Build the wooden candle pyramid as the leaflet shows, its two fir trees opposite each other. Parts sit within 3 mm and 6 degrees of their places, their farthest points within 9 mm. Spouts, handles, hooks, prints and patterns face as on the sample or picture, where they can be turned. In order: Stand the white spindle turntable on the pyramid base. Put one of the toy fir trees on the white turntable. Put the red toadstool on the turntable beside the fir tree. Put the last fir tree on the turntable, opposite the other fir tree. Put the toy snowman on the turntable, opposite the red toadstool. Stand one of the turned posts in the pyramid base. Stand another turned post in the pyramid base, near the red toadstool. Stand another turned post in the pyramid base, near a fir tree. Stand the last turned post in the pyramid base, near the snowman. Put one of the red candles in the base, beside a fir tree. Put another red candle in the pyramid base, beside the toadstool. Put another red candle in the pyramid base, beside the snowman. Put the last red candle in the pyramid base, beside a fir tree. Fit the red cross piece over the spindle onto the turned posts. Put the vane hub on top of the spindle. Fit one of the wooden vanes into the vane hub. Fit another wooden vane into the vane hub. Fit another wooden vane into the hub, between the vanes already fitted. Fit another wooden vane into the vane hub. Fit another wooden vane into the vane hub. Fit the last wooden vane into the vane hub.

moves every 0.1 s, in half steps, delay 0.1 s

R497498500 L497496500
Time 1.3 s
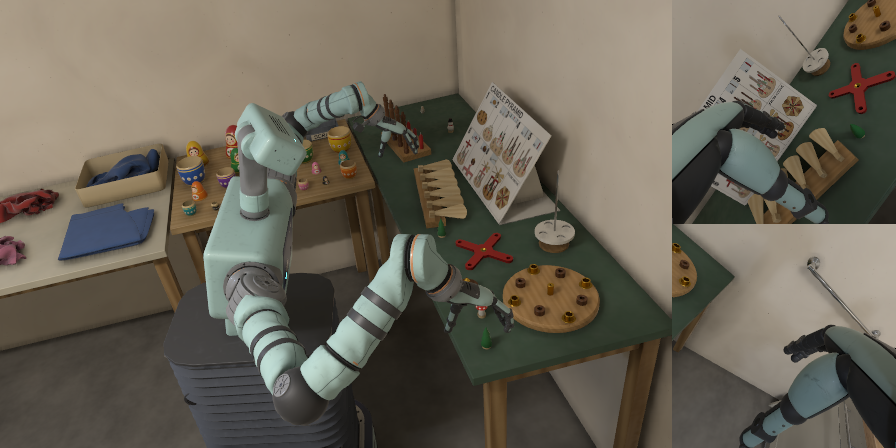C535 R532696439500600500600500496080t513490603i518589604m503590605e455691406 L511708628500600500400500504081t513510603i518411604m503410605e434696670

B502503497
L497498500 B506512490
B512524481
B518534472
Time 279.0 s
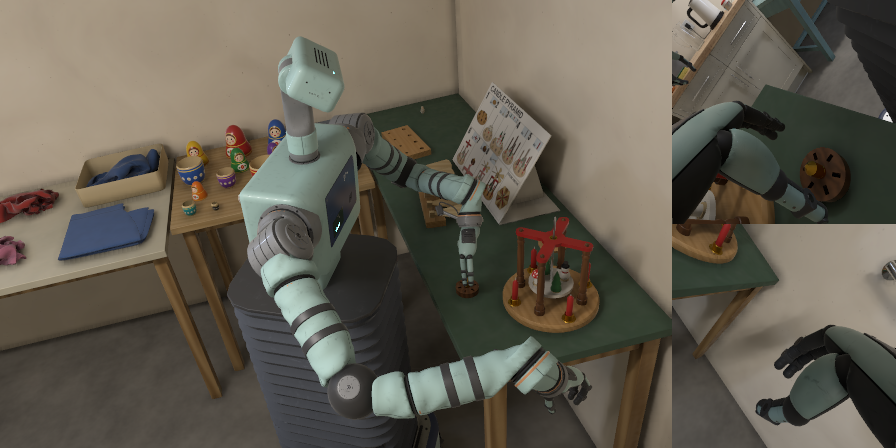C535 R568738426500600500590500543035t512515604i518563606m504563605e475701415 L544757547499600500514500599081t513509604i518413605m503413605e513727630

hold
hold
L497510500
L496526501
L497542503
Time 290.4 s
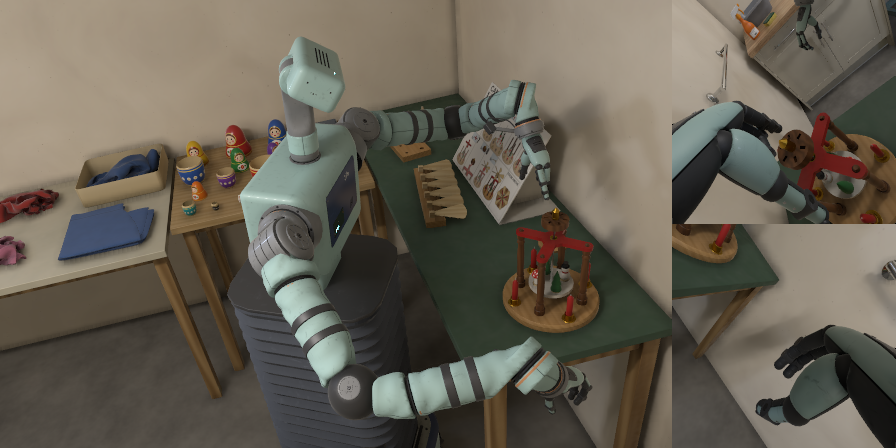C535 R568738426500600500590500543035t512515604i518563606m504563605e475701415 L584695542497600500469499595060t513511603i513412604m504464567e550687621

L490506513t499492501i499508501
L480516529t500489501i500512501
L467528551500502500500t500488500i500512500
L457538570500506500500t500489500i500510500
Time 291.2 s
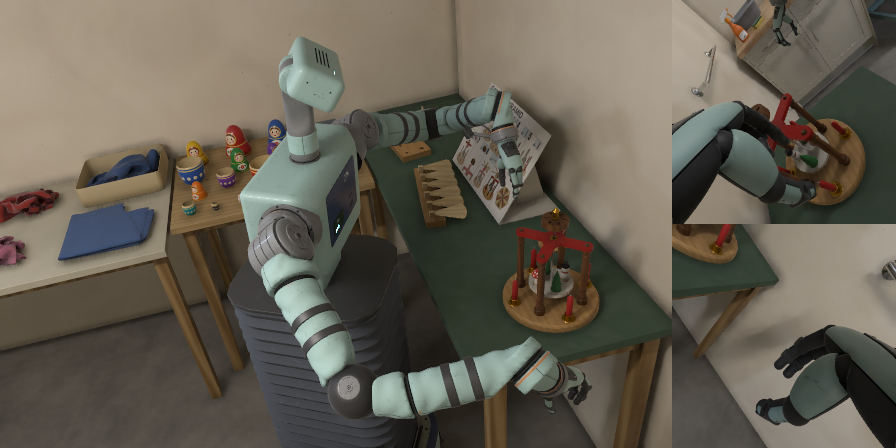C535 R568738426500600500590500543035t512515604i518563606m504563605e475701415 L571708564497600499474500597025t513487605i513436606m505463563e529697643

L447548586503510503500t500501500i500504500e411526553
L448548588503510503500t501490498i502515497m500500498
L447548586500510503500t500498500i500502500m500501500
L447550586500510503500t500490498i500508498m500500499
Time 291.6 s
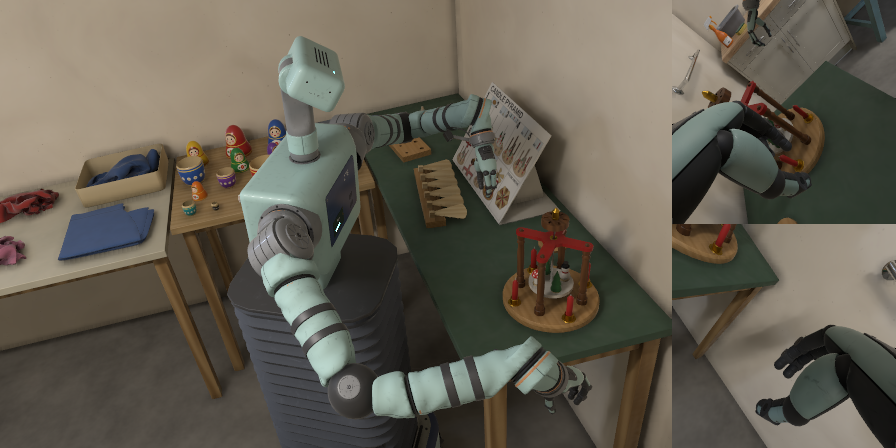C535 R568738426500600501590500543035t512515604i518563606m504563605e475701415 L560719582495600499481500598012t513479604i514447605m505463562e508703653

L447550586501508502500t499502501i498494501m500500501e404524520
L447550586501508502500i499496501e405524511
L447550583503510503500t500504501e411518506
L447550583503510503500
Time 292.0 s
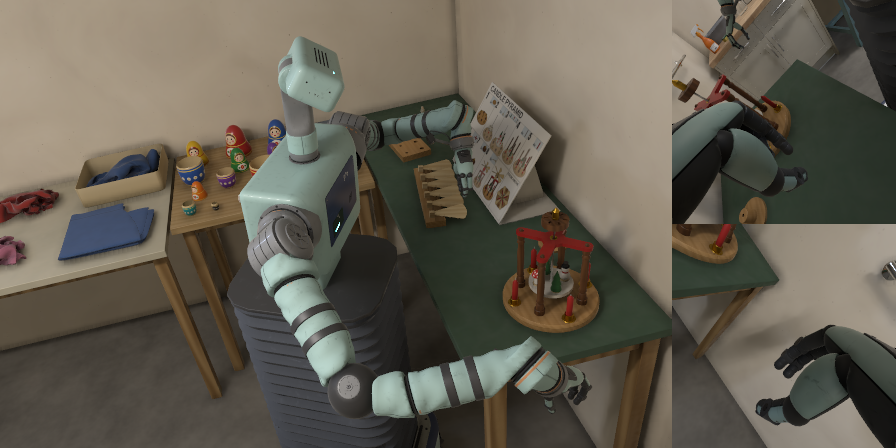C535 R568738426500600500590500543035t512515604i518563606m504563605e475701415 L548731601494600498488501599013t512479605i513443605m505463562e486708656

L447552583501510502500i500499500
L448556582501510502500
L450558575501510502500
L456556565503508503500e454514486
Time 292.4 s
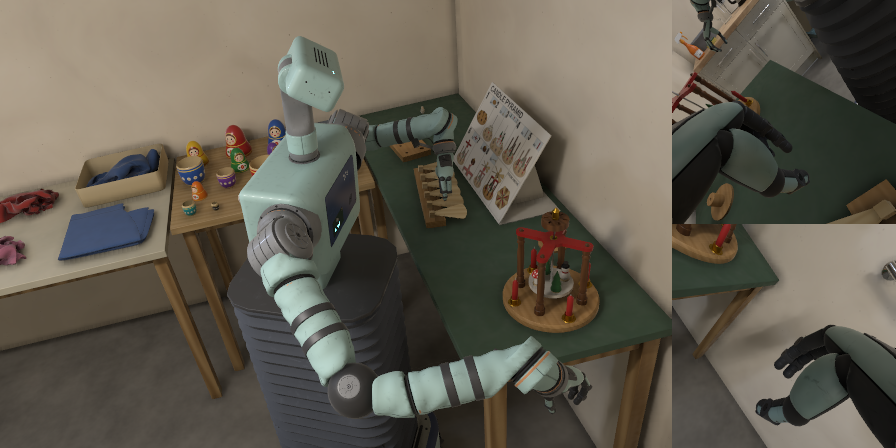C535 R568738426500600500590500543035t512515604i518563606m504563605e475701415 L537743618493600499495501600014t513479605i513442606m505463563e470710655

L470548546503506503500
L482534525
L491518510
hold
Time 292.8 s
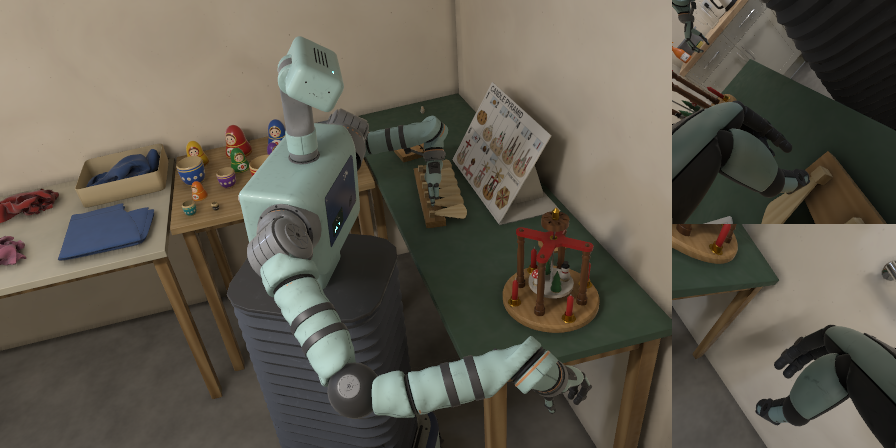C535 R568738426500600500590500543035t512515604i518563606m504563605e476701415 L532752627492600500498500600014t513480605i513442606m505463563e466712653

hold
hold
L500508500500502500500
L501520502
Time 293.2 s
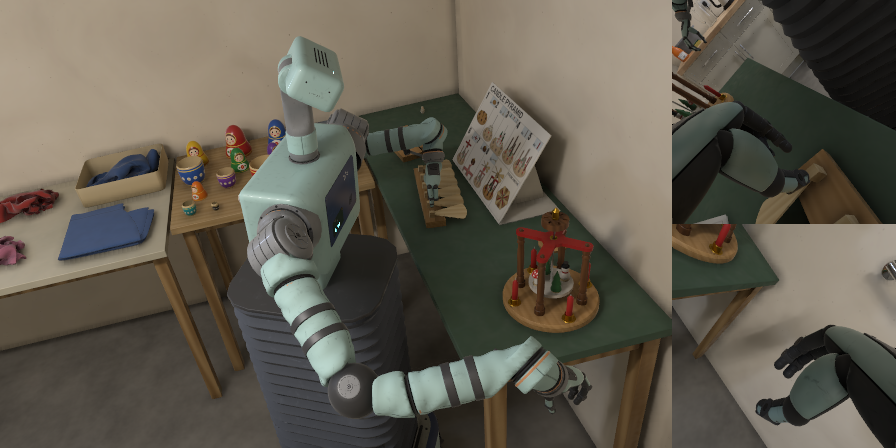C535 R568738426500600500590500543035t512515604i518563606m504563605e476701415 L532754627492600500499500600014t513480605i513442606m505463563e466713652

L500530500500502500500
L499534498t500496500i500504500
L497530500t500494500i500506500
L497522500i500506500
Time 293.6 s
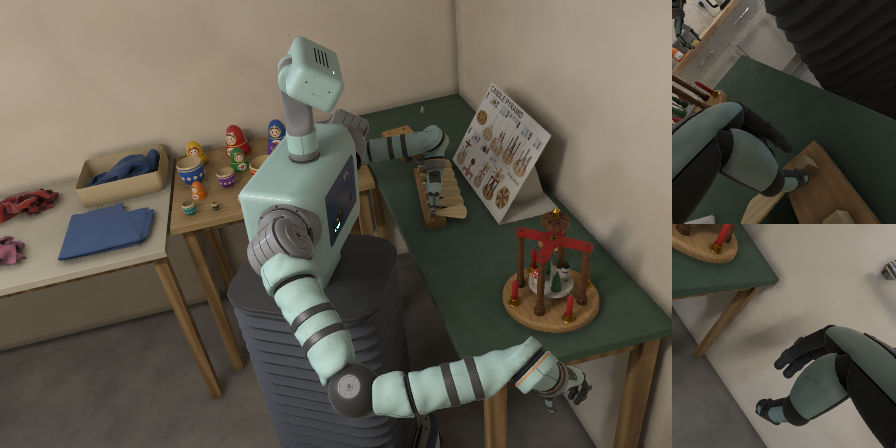C535 R568738426500600500590500543035t512515604i518563606m504563605e476701415 L532761627492600500500500600010t513477605i513445606m505463563e467717650

L498512501t500495500i501507500
Lt500495500i501507500
Lt500495500i501507500
L499496498t500499499i500503499
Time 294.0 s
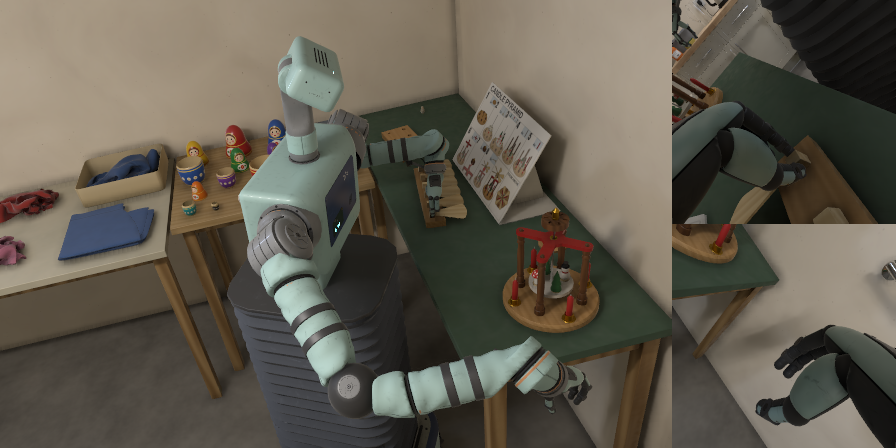C535 R568738426500600500590500543035t512515604i518563606m504563605e476701415 L532763627492600500500500600003t513472605i513451607m505463563e467718649

Lt501491497i502511496m500500499
Lt501483493i503518492m500500497
Lt502477491i504521490
L498496501t502478491m500500497
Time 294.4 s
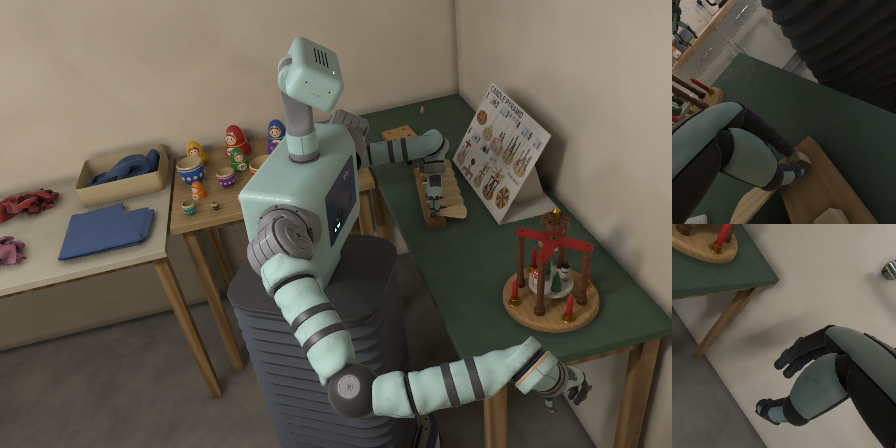C535 R568738426500600500590500543035t512515604i518563606m504563605e476701415 L532763627492600500500500600001t513472604i513453606m505463560e467718649

L498490501t502478491i504521490m500500497e500502497
L497484500
L497478500m500500497
L500474497
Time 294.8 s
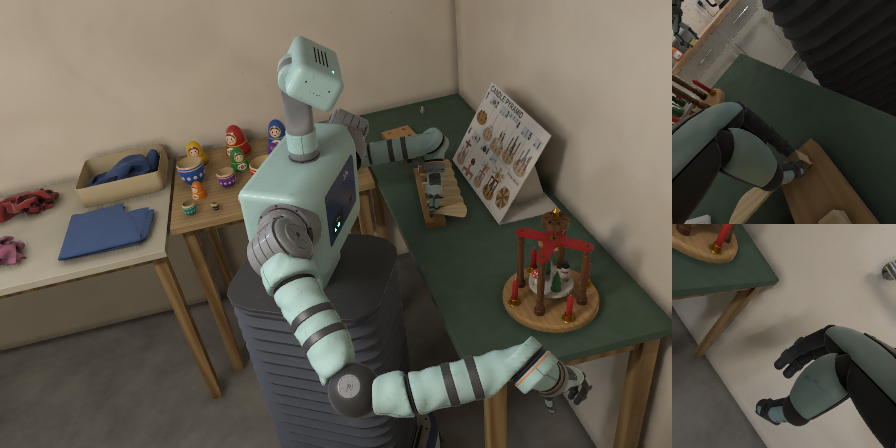C535 R568738426500600500590500543035t512515604i518563606m504563605e476701415 L532760627492600500500500600001t513471604i514453606m505463557e466717649

L509472482499502498500
L521470462499504498500m500500498
L534464441500508497500
L544456427500510497500
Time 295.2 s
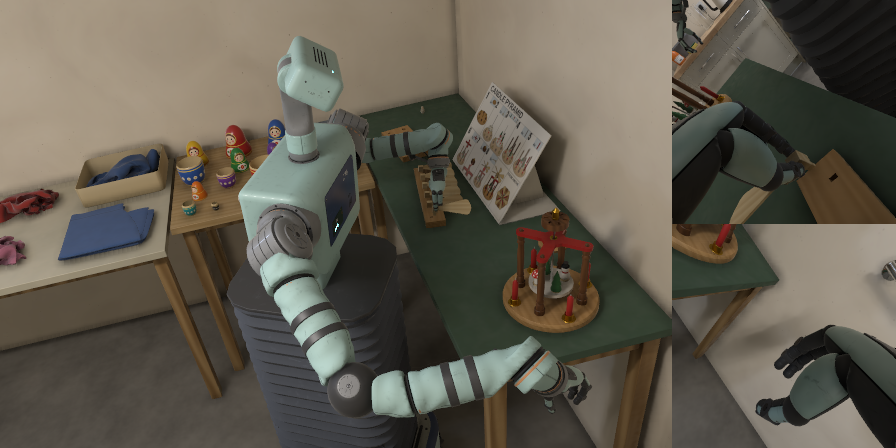C535 R568738426500600500590500543035t512515604i518563606m504563605e476701415 L537754619493600501504500600001t513471604i514453606m505463555e472715652

L550450422499510498500t503478491m500499498e579498504
L553448422499510498500e590496498
L554444424497510497500e596490496
L554442424497510497500e599484491
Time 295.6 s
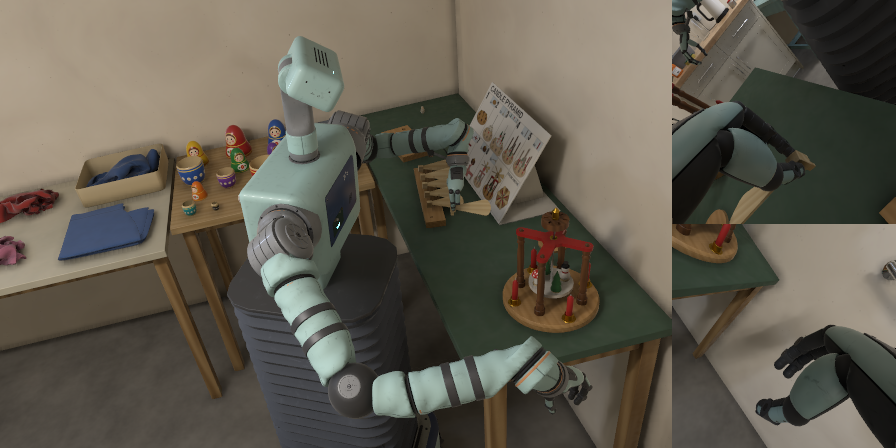C535 R568738426500600500590500543035t512515604i518563606m504563605e476701415 L547744605494600501511499599001t513471604i514453606m505462553e486714652

L554442427497510497500e601480484
L556438430497508497500e600476477
L556438430497508497500e599474469
L556436430497508497500e599472462
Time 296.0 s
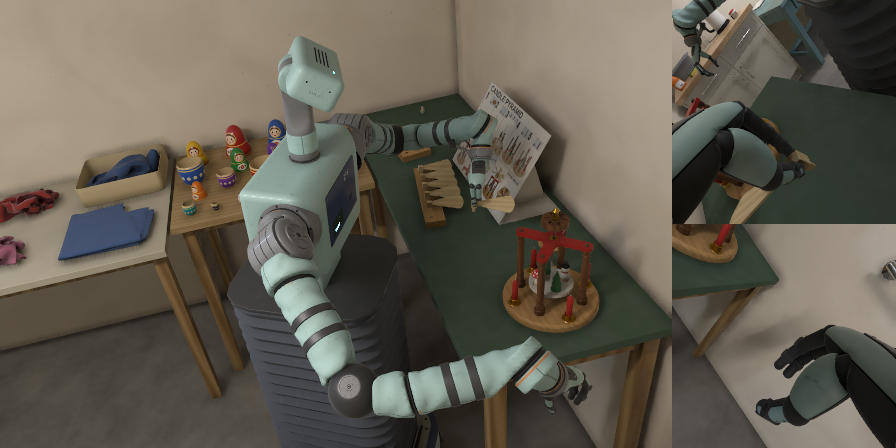C535 R568738426500600500590500543035t512515604i518563606m504563605e475701415 L561730587496600501519500598001t513471604i514453606m505462553e513708648

L555434431497510497500e595470455
L555434431499510496500e591468447
L556434430499508496500e588466440
L555436428497508497500e583464434
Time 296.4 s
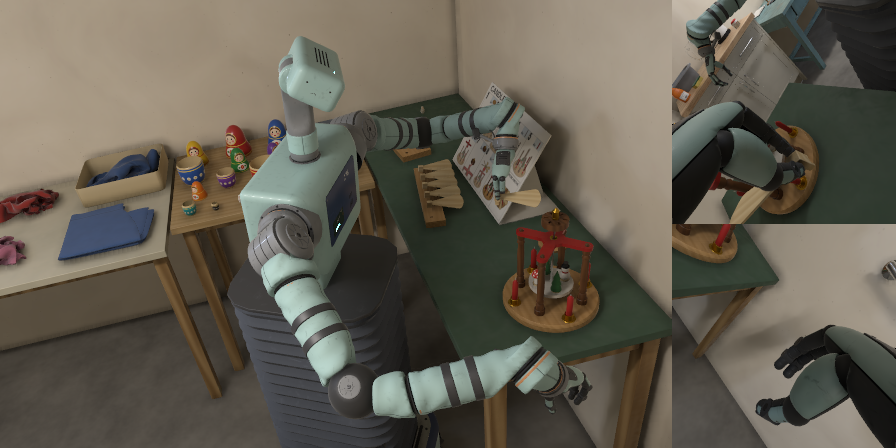C535 R568738426500600500590500543035t512515604i518563606m504563605e475701415 L574717572498600501526499597001t513471604i514453606m505462553e533700637

L555436428497510497500e576462426
L554438427497510497500e571462420
L550442422497510497500e563462414
L549446418497510497500e558460407
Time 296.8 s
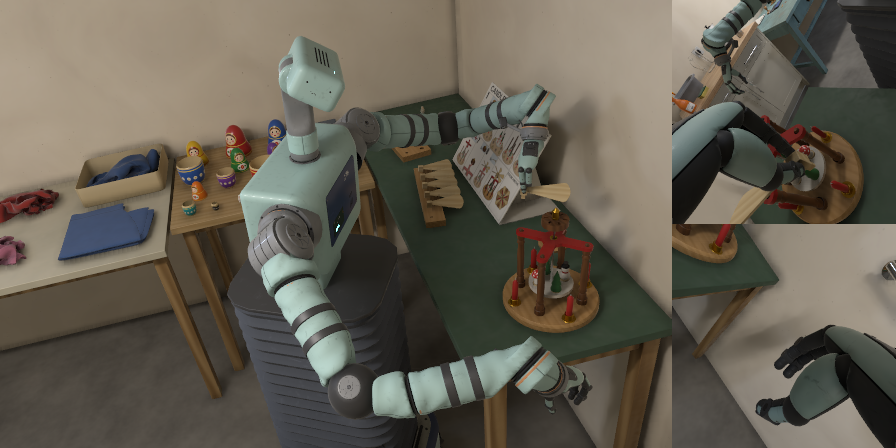C535 R568738426500600500590500543035t512515604i518563606m504563605e475701415 L586704556498600500533500594001t513471604i514453606m505462553e549691621

L548450414499510496500e550460401
L542462410499510496500
L533480408
L522498414
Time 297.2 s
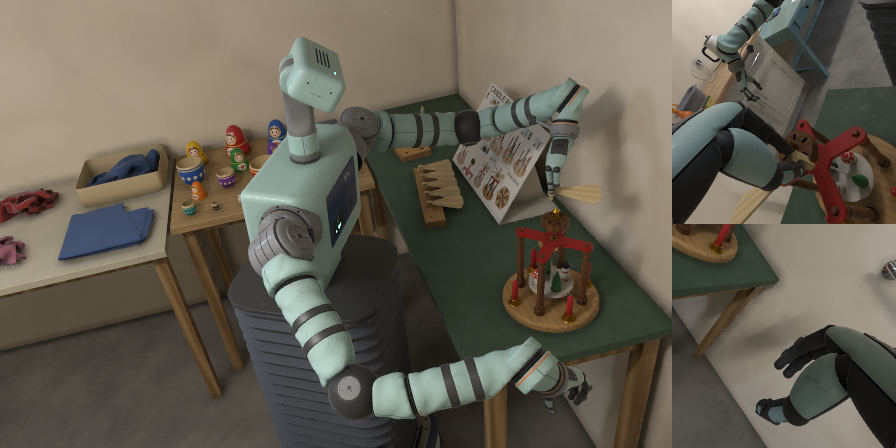C535 R568738426500600500590500543035t512515604i518563606m504563605e475702415 L596697536500600500539500592001t513471604i514453606m505462553e558683600

L511512439
L502518465
L497512484
hold
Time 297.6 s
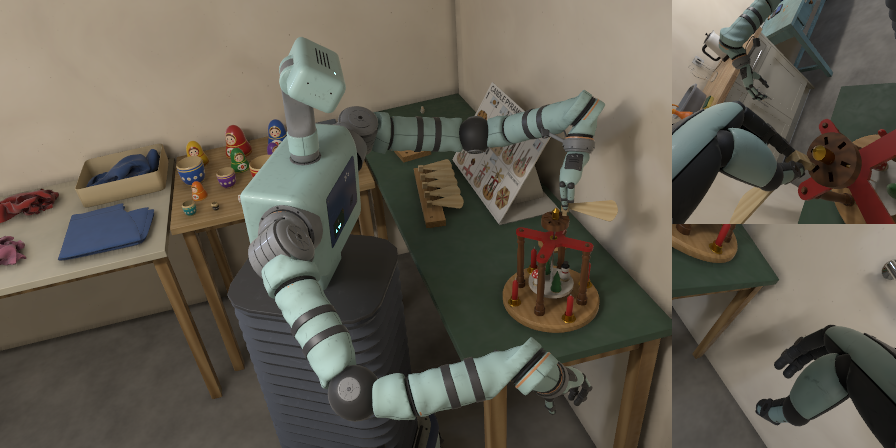C535 R568738426500600501590500543035t512515604i518563606m504563605e475702415 L597700526500600500539500592001t513471604i514453606m505462553e559684591

Lt504478491
hold
hold
L500500503498498501500
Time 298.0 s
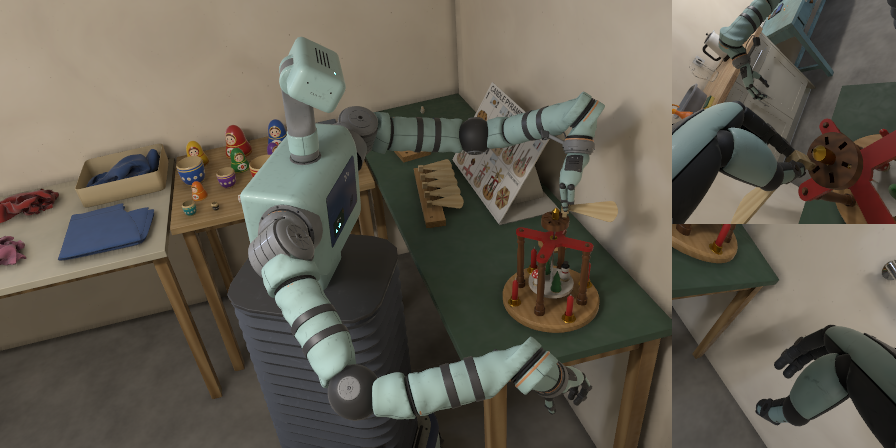C535 R568738426500600500590500543035t512515604i518563606m504563605e475702415 L597700526500600500539500592001t513471604i514453606m505462553e559684591

L500502503497498505500
L500502503497496505500
L501502504497496505500
L500502503
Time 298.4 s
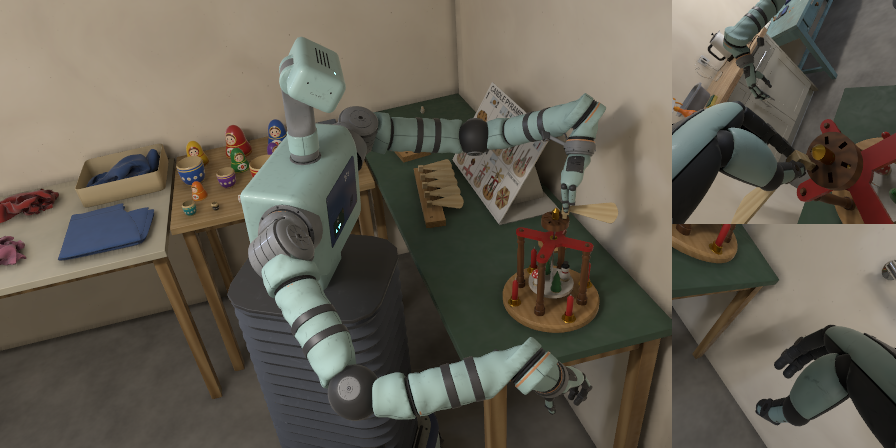C535 R568738426500600500590500543035t512515604i518563606m504563605e475702415 L598701527496600497536504593001t514471604i514453606m505462553e558685591

L498502501
L498504501
L498506501
L497504503
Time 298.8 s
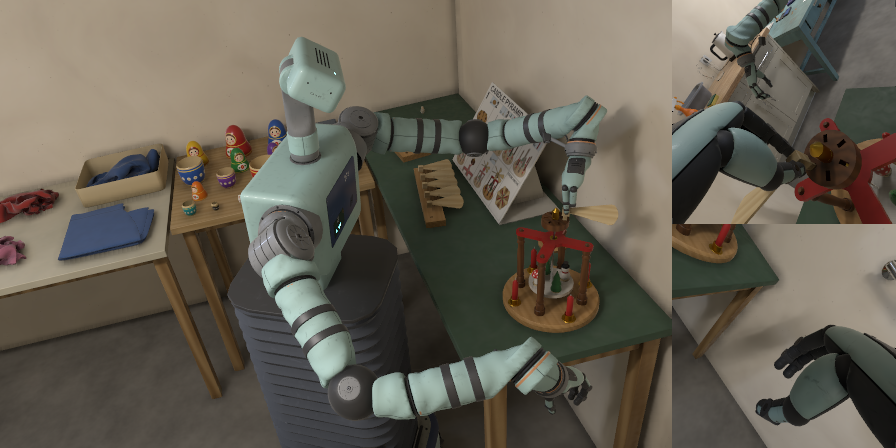C535 R568738426500600500590500543035t512515604i518563606m504563605e475702415 L598703527496600497536504593001t514471604i514453606m505462553e558686591

hold
hold
hold
L496504501501504502500i504522489
L494510502503508500500
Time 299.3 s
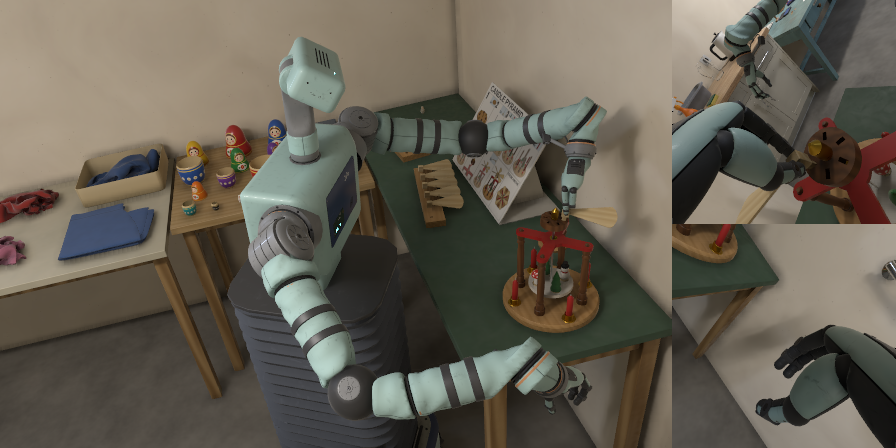C535 R568738426500600500590500543035t512515604i518563606m504563605e475702415 L598703527496600497537504593001t514471604i514453606m505462553e558686591

L494514502503506500500
L497518503
L500522503
L501522504
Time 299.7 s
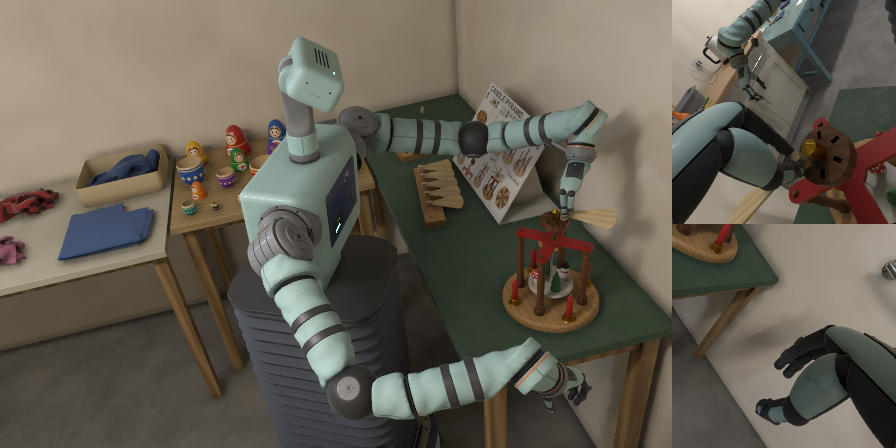C535 R568738426500600501590500543035t512515604i518563606m504563605e475702415 L597706527495600499540503592001t514471604i514453606m505462553e558687590

L501514504
hold
hold
L500512503
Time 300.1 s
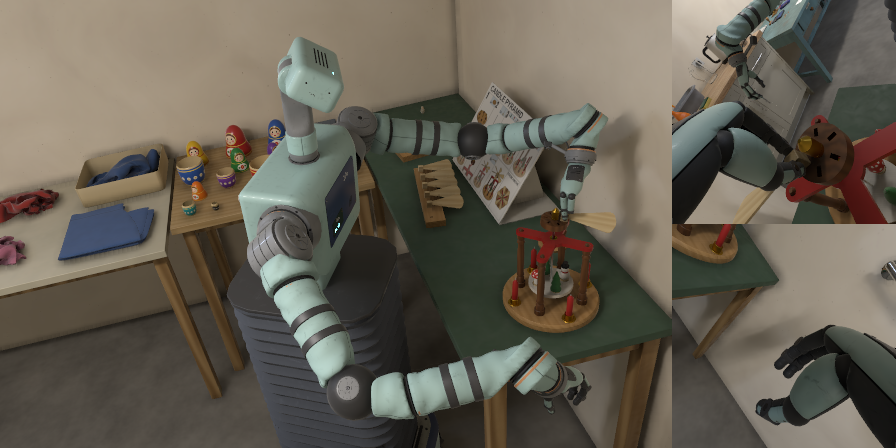C535 R567738426500600501590500543035t512515604i518563606m504563605e475702415 L598707527495600498540503592001t513471604i514453605m505462553e558687590

hold
L498504504
L498498501t503483494i503517493
L498498501t501494498i501506498
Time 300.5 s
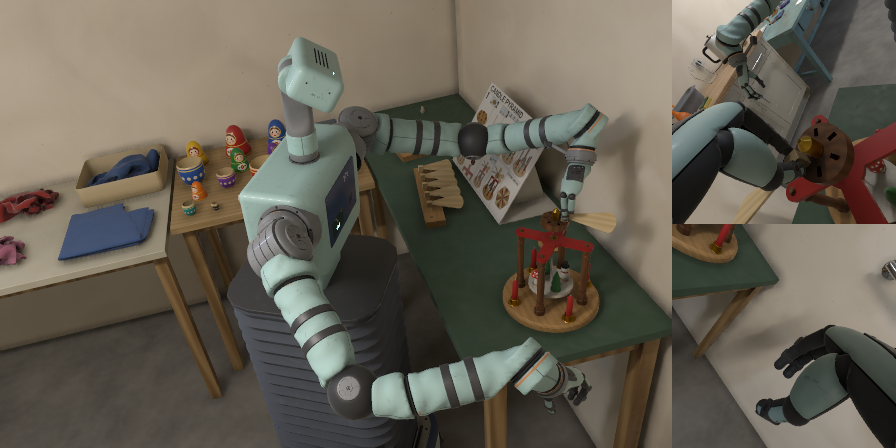C535 R568738426500600501590500543035t512515604i518563606m504563605e475702415 L598706527495600499540503592001t514471604i514453605m505462553e558687590

Lt500501500i500499500
Li500499500
Lt500501500i500498500
Lt500502500i500498500
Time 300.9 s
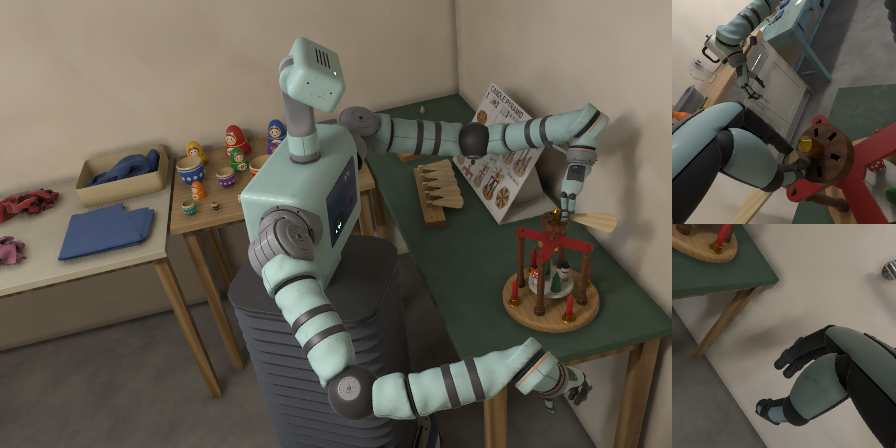C535 R568738426500600500590500543035t512515604i518563606m504563605e475702415 L598706527495600499540503592005t514474605i513450606m505462553e558687590

Lt500504500i500496500
hold
Lt500501500i499497500m500500502
Lm500501505
L497494503t499499500m500501504
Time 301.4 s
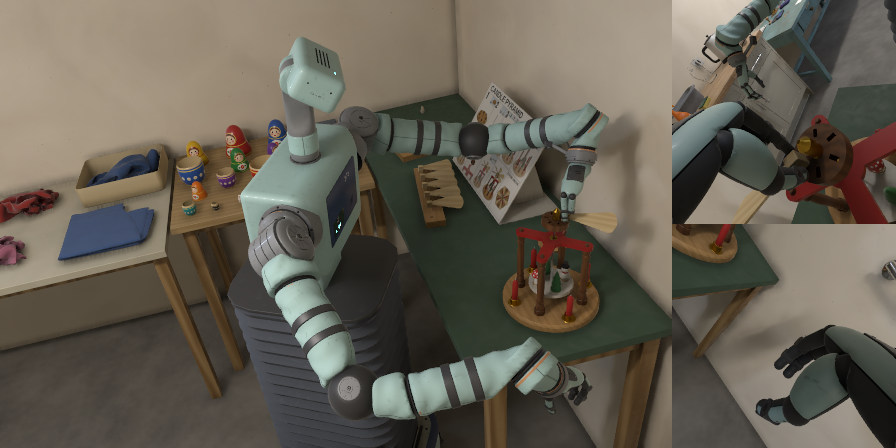C535 R568738426500600500590500543035t512515604i518563606m504563605e475702415 L598707527495600499540503592010t513477605i513447606m505462554e558687590

L497482503m500501506
L497468503t499501500i500498500
L492458512t500503500i500496500m500500504
L484454524
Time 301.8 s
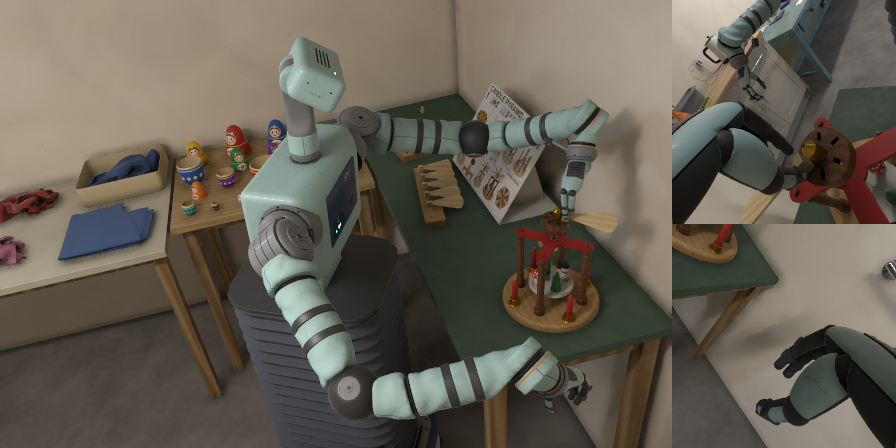C535 R568738426500600500590500543035t512515604i518563606m504563605e475702415 L597702527495600499540503592010t513476605i513445606m506464560e559684591

L467462548500498500500m500500502
L454472572500496500500
L444488586500492503500t500501500e476522593
L440506591500488503500e464530598
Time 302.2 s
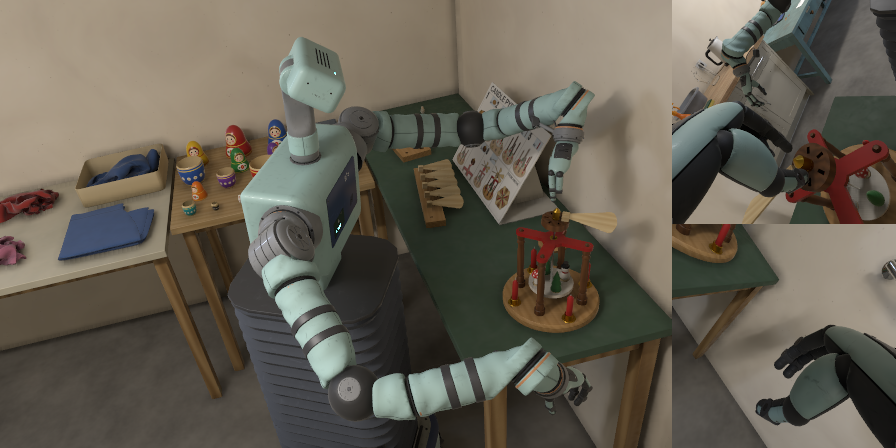C535 R568738426500600501590500543035t512515604i518563606m504563605e475701415 L590695539496600499537502593013t513479605i513442606m506464562e556685608

L440522591501488502500e454532598
L441532588503488503500
L444538586501490504500
L445542584501492504500
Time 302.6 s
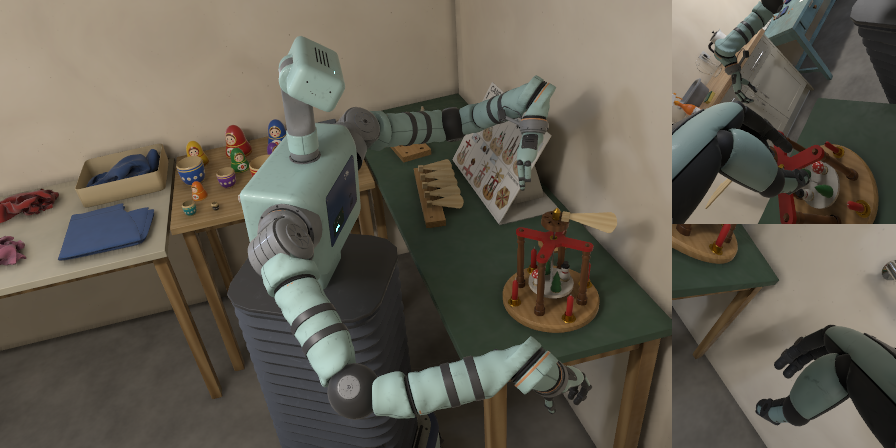C535 R568738426500600501590500543035t512515604i518563606m504563605e475701415 L577701558496600499528502596014t513479605i513442606m506464563e543692630

L447544586503490503500e426526577
L448546585501490502500e420528569
L448548585501492502500e415524563
L448548585503492503500e411522556
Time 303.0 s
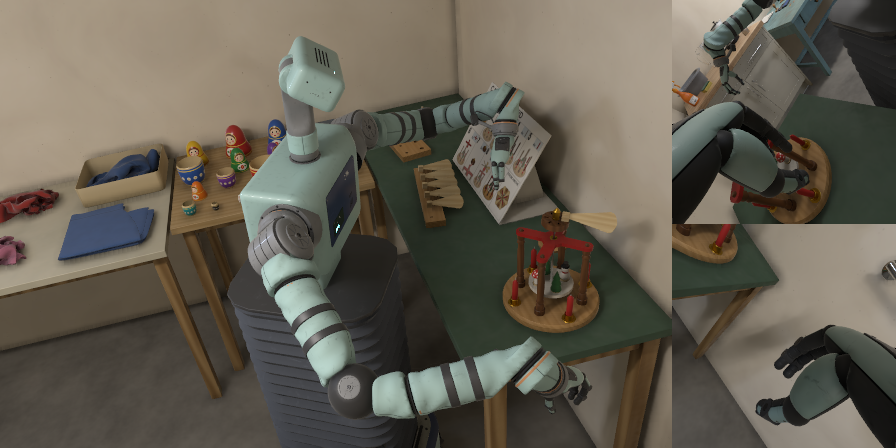C535 R568738426500600501590500543035t512515604i518563606m504563605e475701415 L566711576495600499521502598014t513479605i513442606m506464563e525698646

L451548585503492503500e409524547
L451548585501492502500
L451548585501492502500
L452548586501492502500
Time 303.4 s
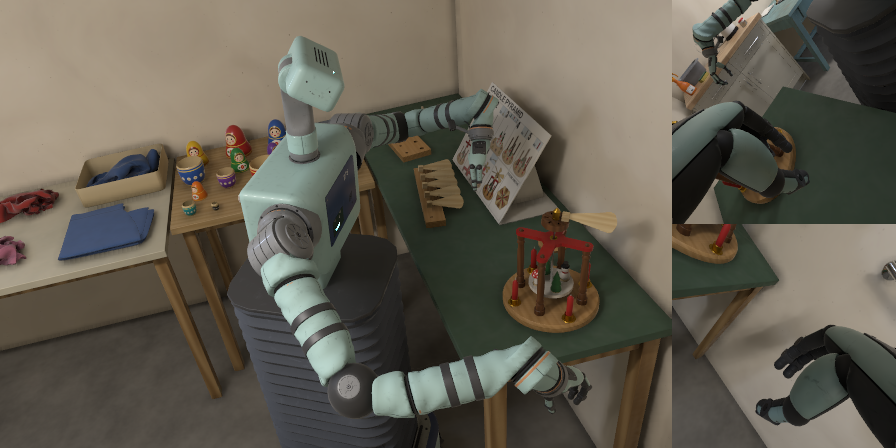C535 R568738426500600501590500543035t512515604i518563606m504563605e475701415 L556722595494600499515502599014t513479605i513442606m506464563e504703655

L452548586504492502500e411520514
L452546586504492502500e415520508
L452546586501492502500
L454548588501492502500
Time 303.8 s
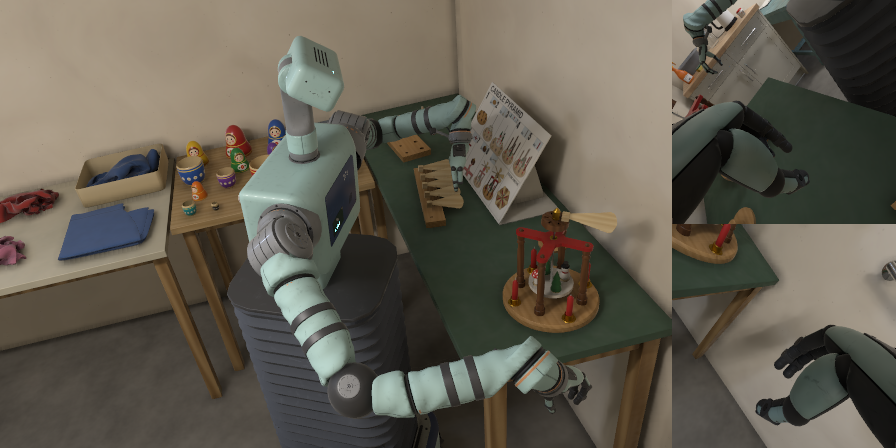C535 R568738426500600500590500543035t512515604i518563606m504563605e475702415 L546732614493600499509501600014t513480605i513442606m506464563e484707657

L455550587503492500500
L457550585504490502500
L460552580503490503500e450518484
L464552569501492502500
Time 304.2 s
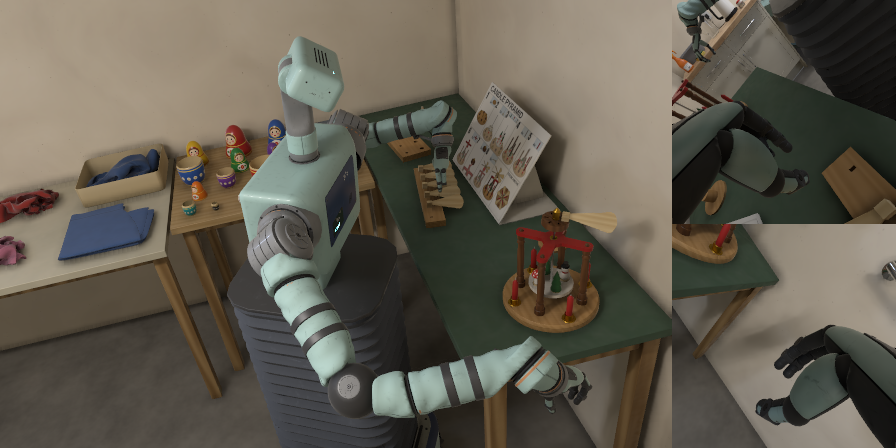C535 R568738426500600500590500543035t512515604i518563606m504563605e476701415 L536743632493600499502501600014t513480605i513442606m506464563e471710655

L473546546
L483534527
L492516512503500500500
hold
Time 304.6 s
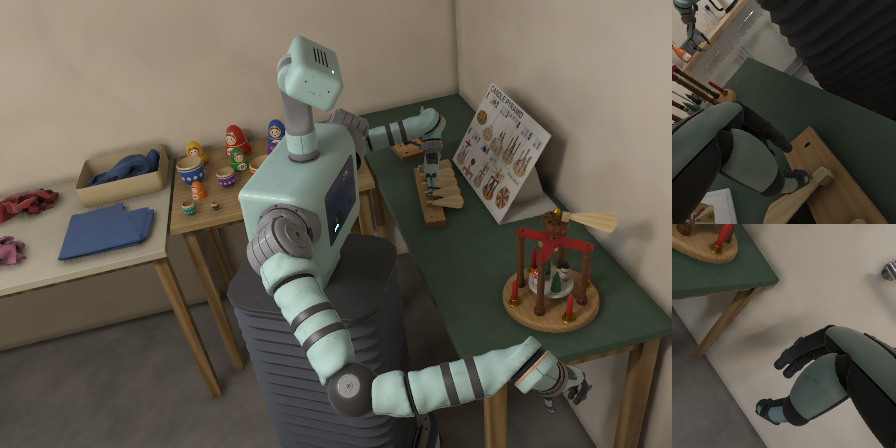C535 R568738426500600500590500543035t512515604i518563606m504563605e476701415 L532752641492600499499501600014t513480605i513442606m506464563e468713653

L497498500
hold
L497500500
L498508501
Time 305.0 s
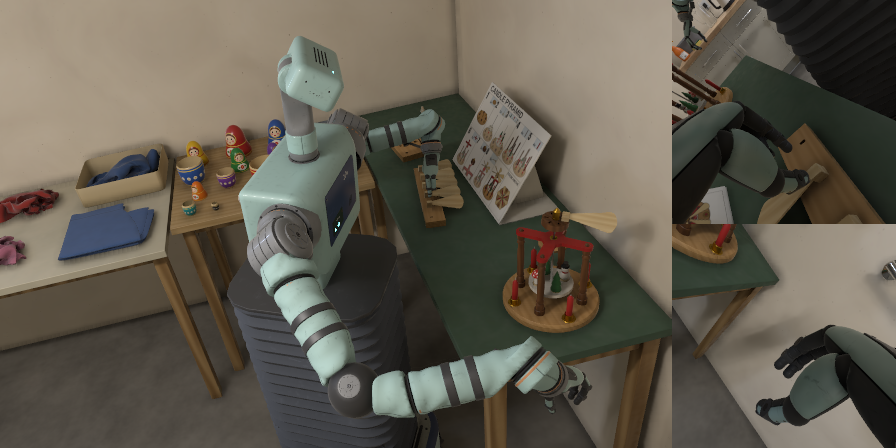C535 R568738426500600500590500543035t512515604i518563606m504563605e476701415 L532753641492600500499500600014t513480605i513442606m506464563e467713652

L498518501500502500500
L498528501
L497536500t500497500i500505500
L497532500t500494500i500507500
